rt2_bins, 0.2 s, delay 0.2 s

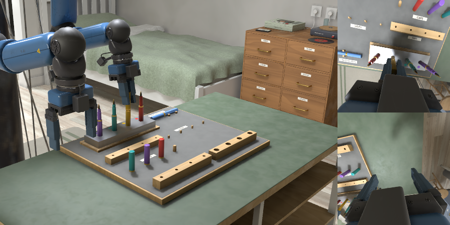R 611 -186 1015, 0 0 -100, 0 -100 0, 94. L 393 191 959, 21 0 -98, 0 -100 0, 16. Base. Camera 1453 -784 1474, -63 69 -36, 73 68 3

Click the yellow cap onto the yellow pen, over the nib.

0 128 128 128 128 128 128 0 128 128 125 128 128 128 254 128 128 128
